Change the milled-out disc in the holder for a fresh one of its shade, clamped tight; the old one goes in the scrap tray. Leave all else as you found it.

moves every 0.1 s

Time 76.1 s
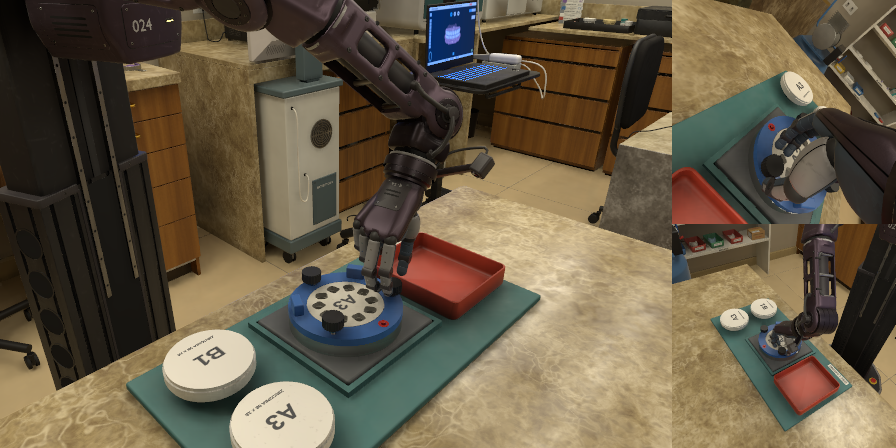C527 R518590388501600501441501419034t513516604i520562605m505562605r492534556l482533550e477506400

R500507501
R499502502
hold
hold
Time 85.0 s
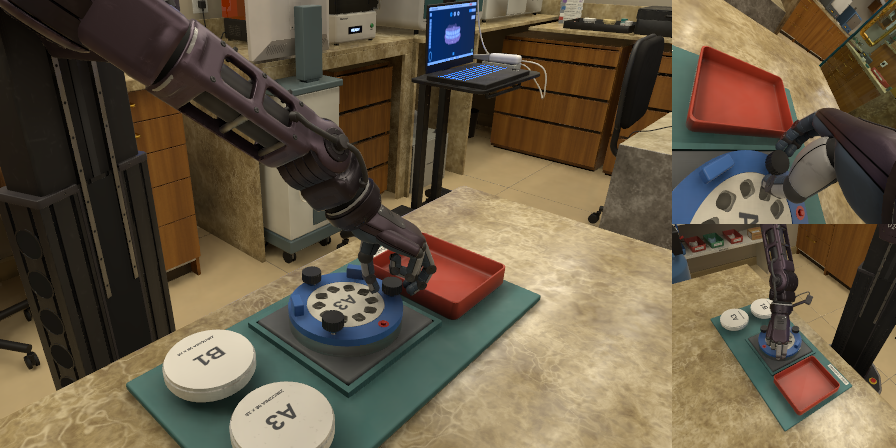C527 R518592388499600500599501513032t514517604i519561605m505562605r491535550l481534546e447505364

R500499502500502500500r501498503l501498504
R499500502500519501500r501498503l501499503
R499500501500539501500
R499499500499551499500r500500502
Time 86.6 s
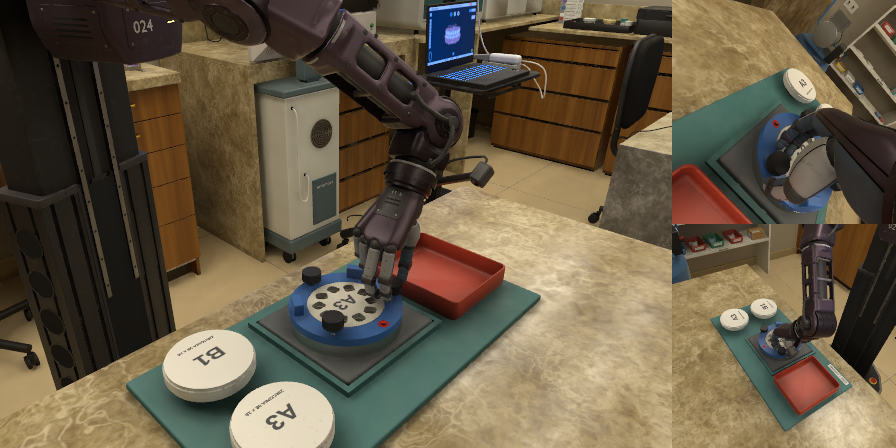C527 R518592388500600502441502419033t513516604i520562605m505562605r492534555l482533550e477509400

R499499500499500500500
hold
hold
R500500502t499510500i500496500m500491500
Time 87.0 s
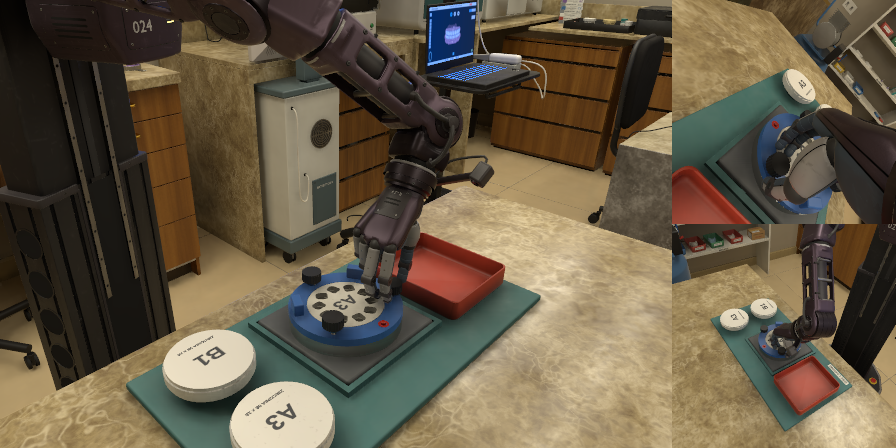C527 R518592388501600501441501419033t513516604i520562605m505562605r492534555l482533550e477509400

R501500502500496500500
R500500501500478500500t500504500i500496500m500496500
R499499500500459500500t500498500i500496500m500501500e491480477
R499499500500449500500i500496500e485486467
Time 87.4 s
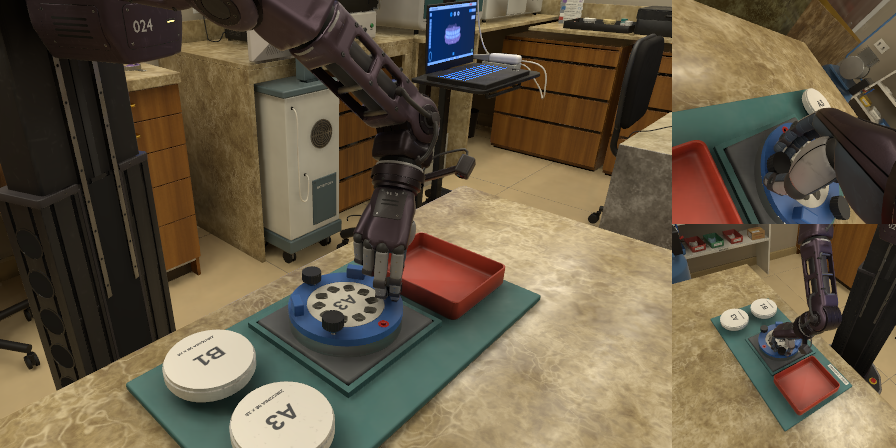C527 R518592388500600501476501403023t513521604i520556605m505556605r492534555l482533550e475505396

R500499501500446500500i500498500
R500499502501446500500t501521494i499492498m500490497r500500499l500500499e475495462
R500499502501447500500t505540481i498482493m499481491r500500497l501500498e468507457
R499500501500447499500t508548467i497475487m499475486e459517454
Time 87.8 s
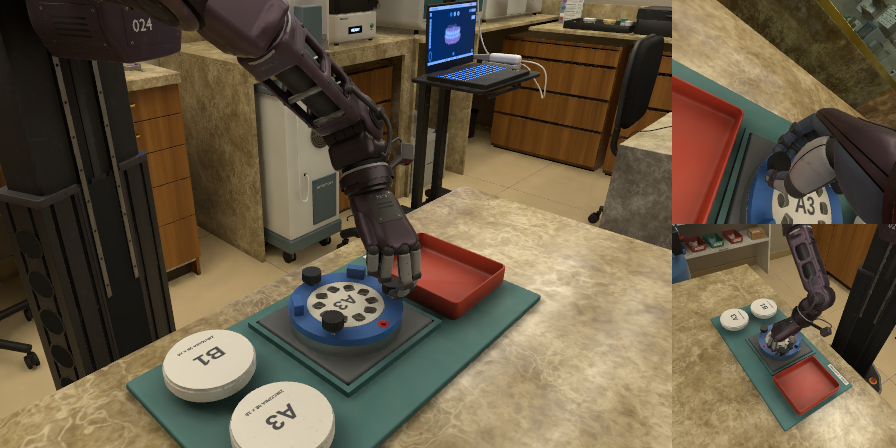C527 R518592388498600501552502414016t514525604i520553605m504554604r492534553l482533549e465503380

R500499500500447499500t507545468l501500498e457518459
R501499499500447499500t505544470m500477487r499500498l500500498e460512467
R501499500500447499500t503541474i497476489m500479489r499500498
R501499501500447500500t500538478i498480491m500483491r500500498l500500498e478496484
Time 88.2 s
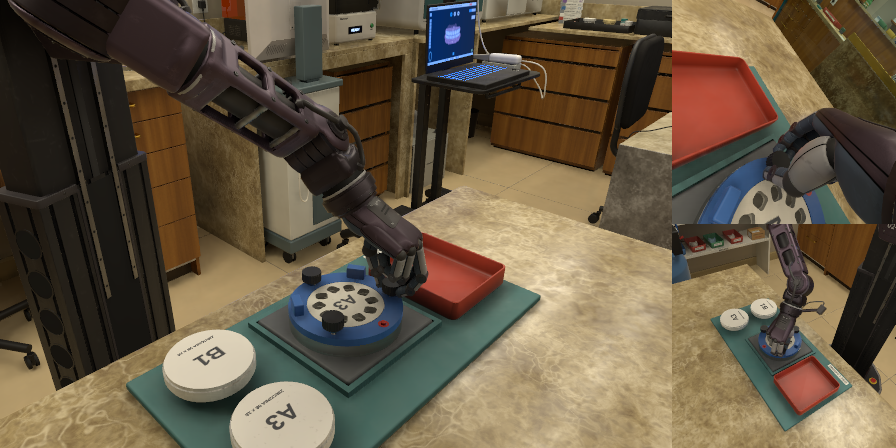C527 R518592388498600500597502475015t517525604i520553605m505553604r491534551l482533546e450507367

R500500501500450500500t498533483i498483493m500485493r500500498e490492492
R501499501500468499500t496526489i498488496m498488495r500500498l500501498
Rt496519493i498491497m497491497r500500498
Rt496515495i498494498m499493498r500501498l500501498
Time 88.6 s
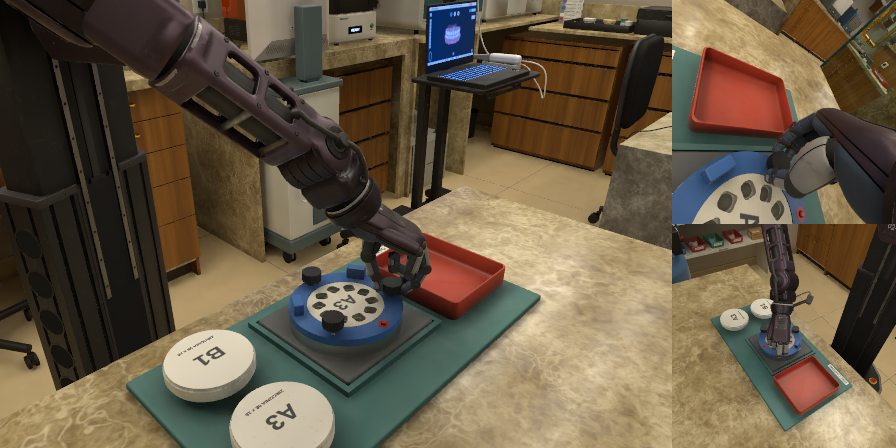C527 R518592388499600500599501513017t514524604i520553605m505554605r492534549l482534544e448504365

Rt497513496m500494498
Rt497515495l500501499
Rt499508498i500497499m500496499
Rt500501500i501500500m500499500r500499501l500500501
Rt500498500i500502500m500502500
Rt500497500i500504500m500504500
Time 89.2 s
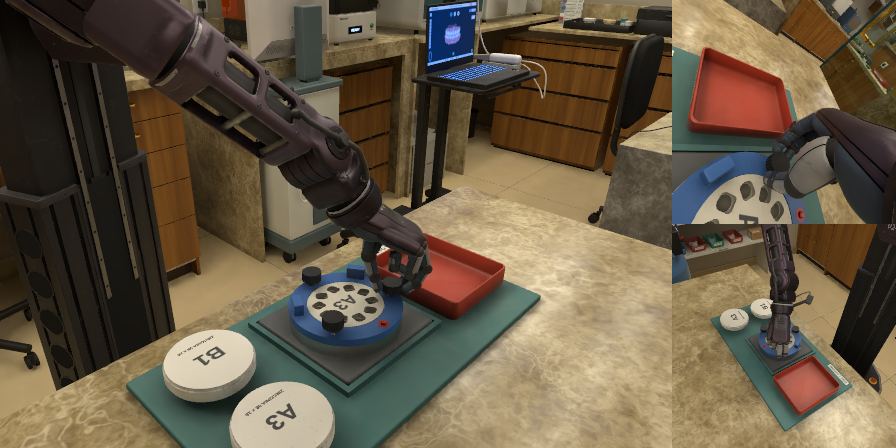C527 R518592388499600500599501513020t514522605i521554605m505554605r492534548l482534544e448504365

Rt499494499i499508500m500508500r500500501l500500501
Rt499494499m500506500r500500503
Rt499497500i500504500r500499503l501498503
Rr500499503l501498503
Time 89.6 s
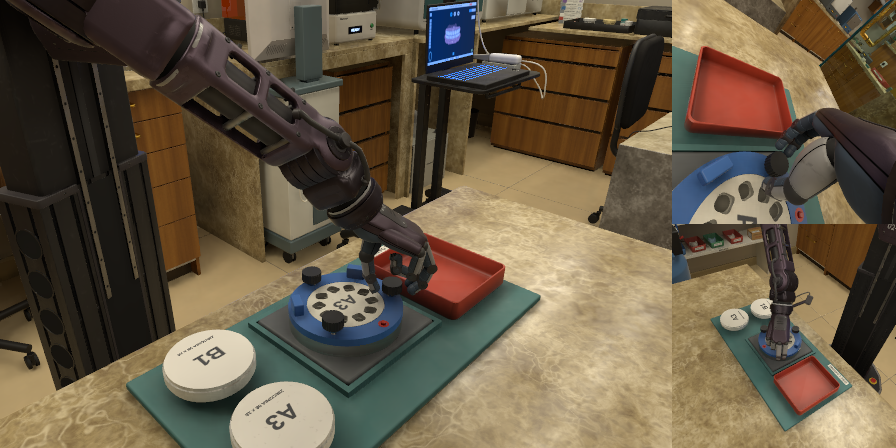C527 R518592388499600500599501513033t513516604i520562605m505561605r492533551l482534545e448504365

R499500502500511501500r500501503
R499500502500532501500t500501500r500501503
R499499501500548500500r500501503l500500502
R500498500499553499500e508523510
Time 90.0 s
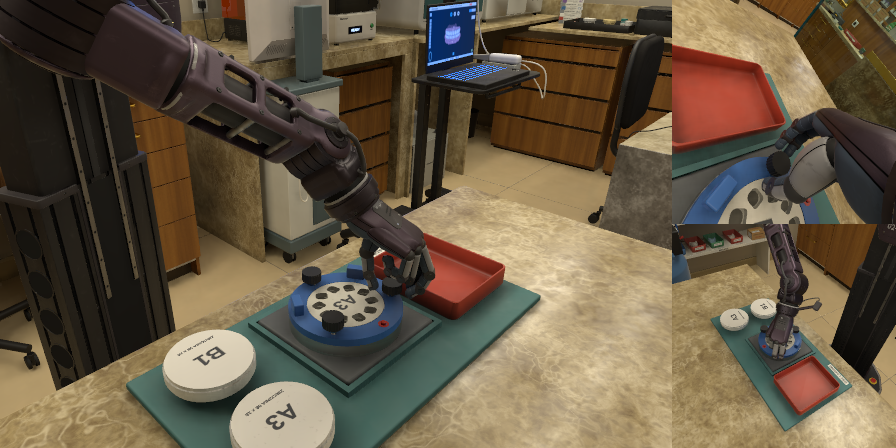C527 R518592388498600501596503474033t513516604i520562605m505562605r492534554l482532548e446512365

R501499501499553499500
R500500502499554499500l500500501e527511523
R499501502500554500500e535498528
R500499501499554500500e542486535
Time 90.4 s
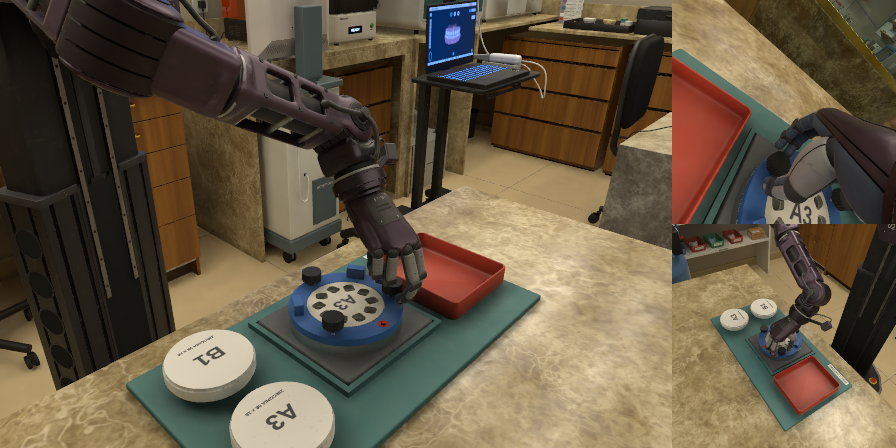C527 R518592388499600502550502414033t513517604i520562605m505562605r492534556l482532550e456516373

R500499501499553501500e542481540
R500498501499553501500e539480544
R499498501499553500500
R499498501499554500500
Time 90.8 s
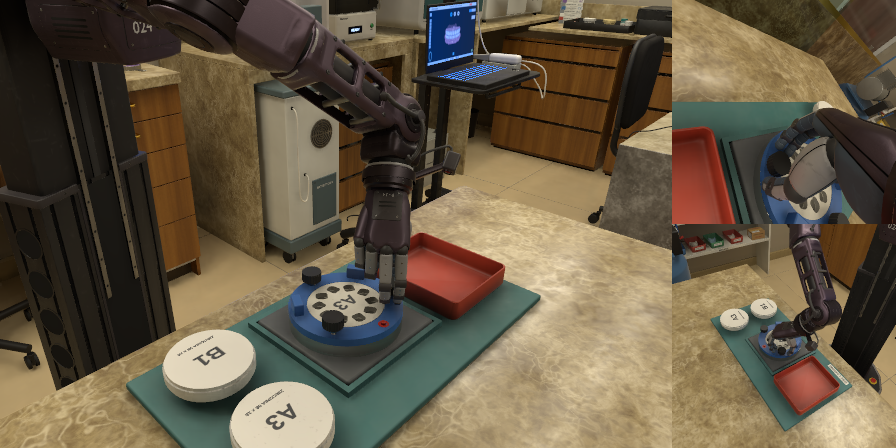C527 R518592388500600501476501403033t513517604i520562605m505562605r492534556l482532550e472510390

R501498501500542500500
R503496502500521499500
hold
hold
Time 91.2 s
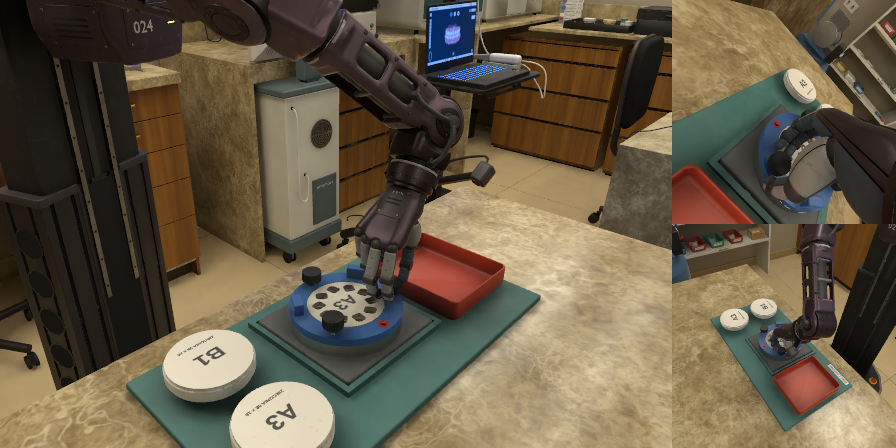C527 R518592388501600501441502419033t513517604i520562605m505562605r492534556l482532550e477509400

hold
R499500501t500505500i500495500m500495500e502498503
R499500501500496500500t500509500i500491500
R499499500500479500500t500504500i500496500
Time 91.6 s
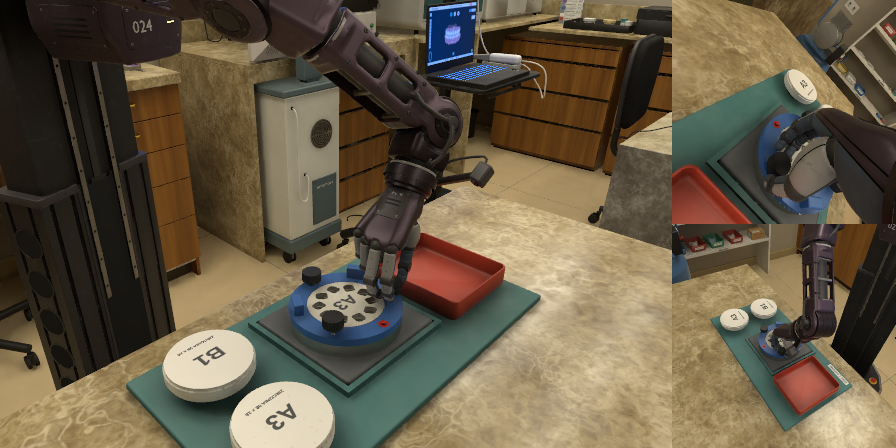C527 R518592388501600501443502418025t513521604i520558605m505558605r492534556l482532550e477508400

R498499500499459500500t500503500i500496500m500495500e491484476
R498499500500449500500t500508498i499497499m500496499e483487465
R500499501500447500500t502530488i498486495m500487494r500500498l500501499e480489465
R500499501500446500500t505545473i497478490m499480488l501500498e475496462
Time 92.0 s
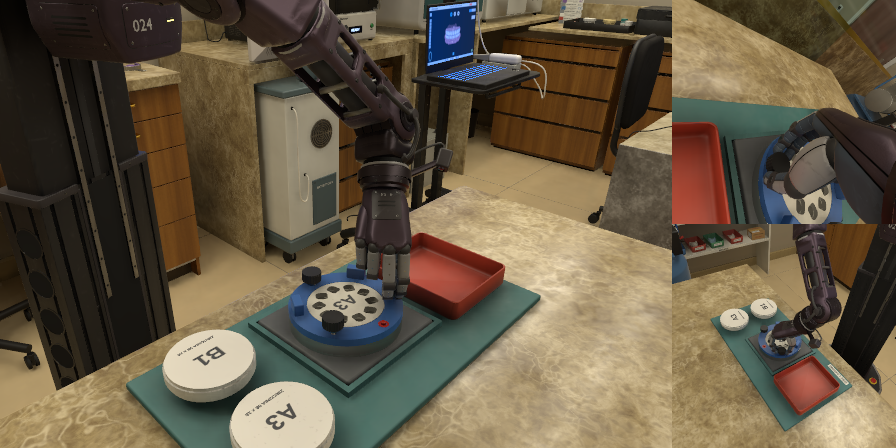C527 R518592388500600501505501400018t514523604i520553604m505554604r492534555l482532550e472502389

R499499501500446500500t507548467i497476489m499478487r500500497e468508457
R499499501500446499500t506547467i498474488m498477487l501500498e460515455
R499498500500446499500t505546468r500500498l501500498e457516459
R500498500500447500500t502542472i499474488m499479489r500500498e461512468
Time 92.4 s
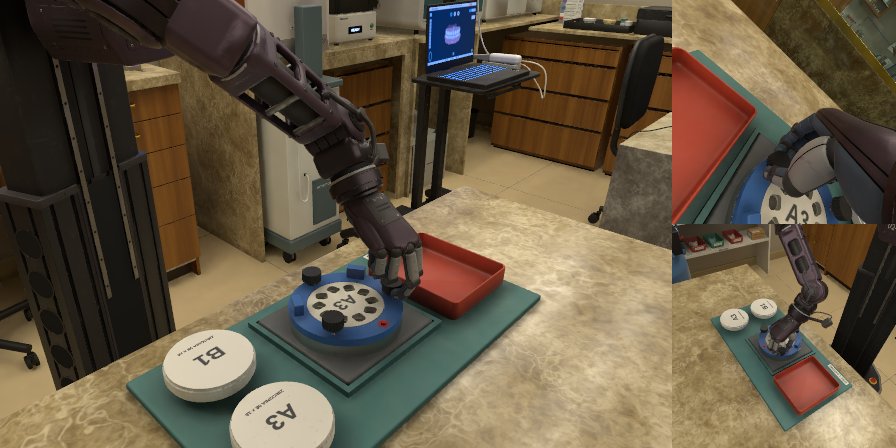C527 R518592388499600501574502433016t518525604i518554605m505553604r492534552l483533547e457507372

R500499500500447500500t500538477i499479491m499483491r500500498l500500498e468505476
R500499500500446500500t497532484i499483494m499486494r500500498l500500498e476498483
R499499500500449499500t495525489i498487496m501490496r500500498
R501498498500468499500t493519493i498490497m505492497r499500498l500501498e498487498
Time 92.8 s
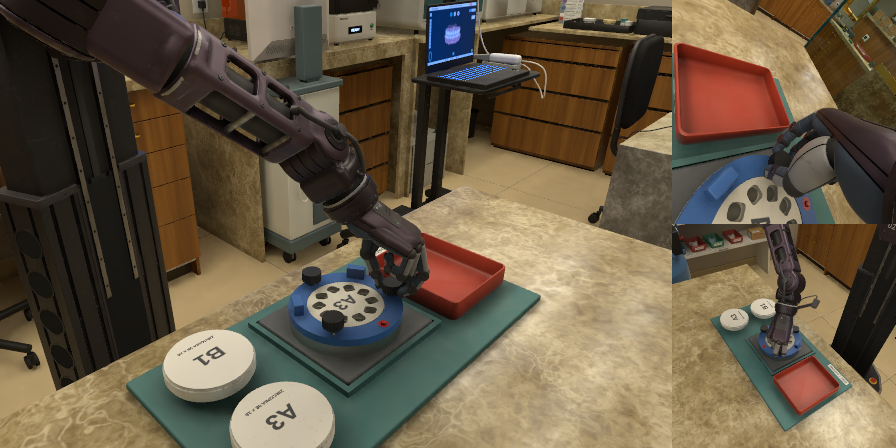C527 R518592388498600500600502502014t517527603i520554605m502553604r492534550l483533545e448506365

R501498498500488499500t493516494i499491497m503492497r499500498
R501499499t493514495i499493497m502494497r500501498
Rt494513496i498495498m501495498r500501499l500501499
Rt497515495i498495498m501492497
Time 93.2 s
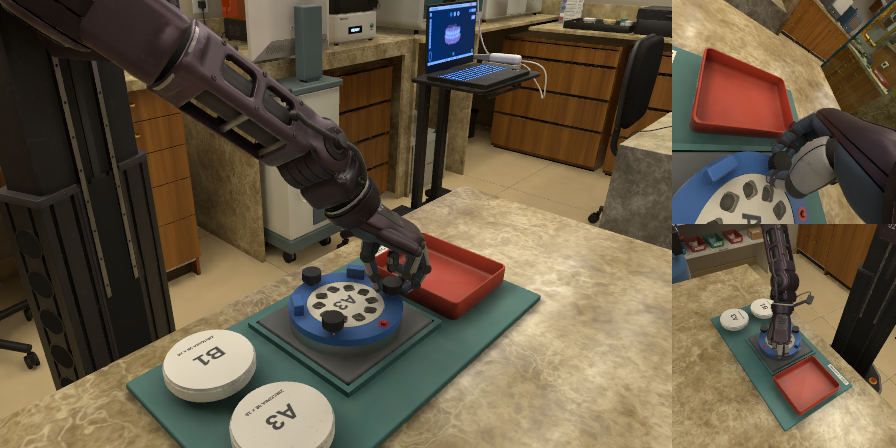C527 R518592388499600500599501513017t512525604i521552604m505555605r492534548l482534543e448505365

Rt499508498i499497500m500495499
Rt501500500i501500500m499499500r500499500l500499501
Rt501498500i500502500m499502500
Rt500496500i500504500m500504500
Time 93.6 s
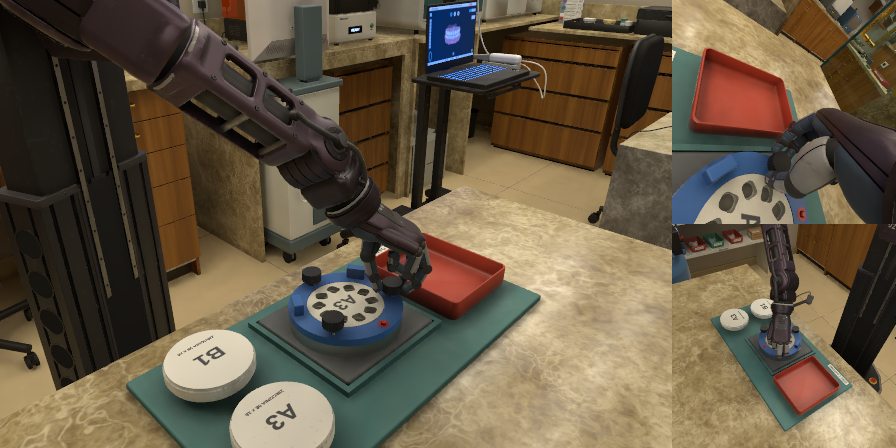C527 R518592388499600500599501513020t513523604i522554605m504556605r492534548l482533543e448505365

Rt500494500i500507500m500507500r500500502l500500501
Rt499494500i499507500m501504500r500500503l500500503
Rt500497500r500499503l501499503
Ri499502500r500501504l501499504
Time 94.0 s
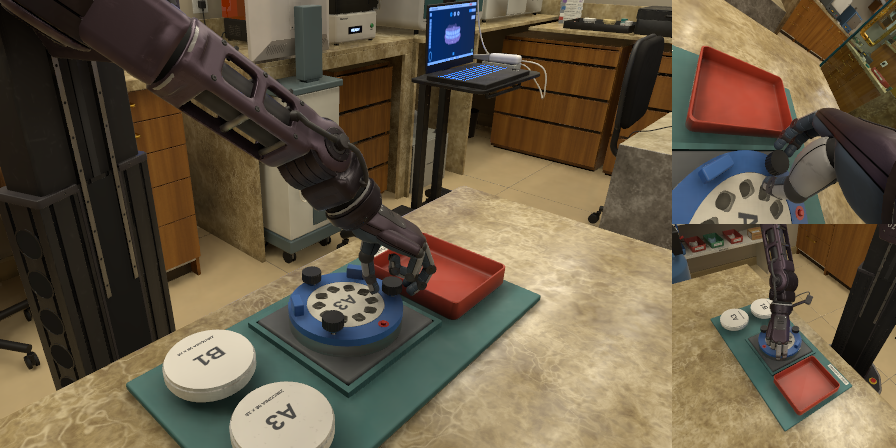C527 R518592388499600500599501513032t513517604i521561605m505562605r492533551l482533546e448505365

R499500502500511500500r500500504
R499500502500532500500l500500502e491522497
R499499500500548500500l500500501
R501498500500553499500r500500501l500500501
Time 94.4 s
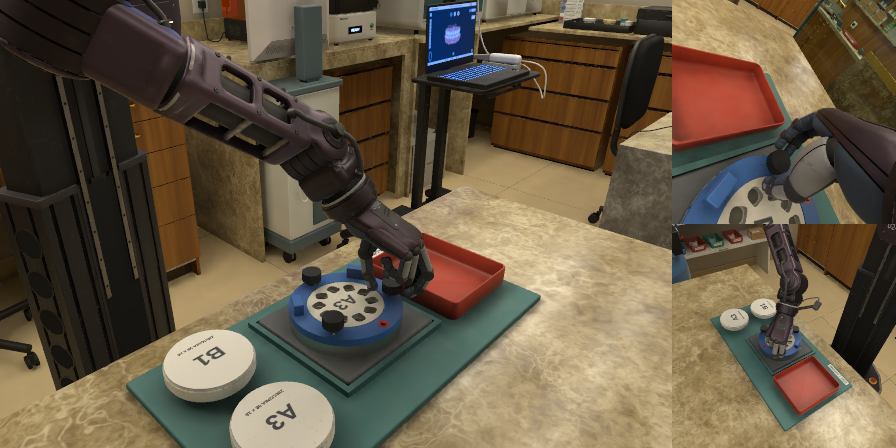C527 R518592388498600501597502474032t513517604i520562605m505561605r492533554l482532549e446512364

R501498501499553500500e519516517
R500500501499554500500e528509523
R499500502500554500500e537497529
R499500502500553500500e541487534
